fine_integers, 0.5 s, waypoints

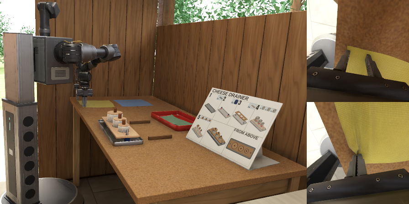R 356 22 13, 0 0 -100, 90 -44 0, 2. L 458 207 19, 0 0 -100, 89 -45 0, 42. Base. Camera -839 -1636 458, 75 63 -19, 65 -76 6
35594,2166,1323,-26659,-16587,1,190,45791,20674,1889,-26742,-16470,-9,4225,0,0,0

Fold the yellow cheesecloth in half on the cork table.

35754,2019,1015,-26726,-16502,-13,0,45542,20603,1018,-26678,-16525,-5,4225,-1,0,8
